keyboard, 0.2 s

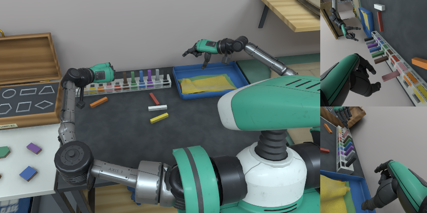R 159 681 957, -35 90 26, -84 -42 33, 61, tips 15 -5 124, 15 98 126, 6 43 75, -10 40 66, -21 39 59. L -222 681 856, -11 49 86, -99 -3 -11, 12, tips 15 -28 125, 16 -67 126, 6 -43 74, -10 -40 66, -22 -39 59. Base. Camera 1593, 1 72 70, 100 -1 0

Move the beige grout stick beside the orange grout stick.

R> d7 r3 w4 i1 q3 l3 z5 index 0 3 -1 L> d13 r7 s1 k2 q2 l3 x1
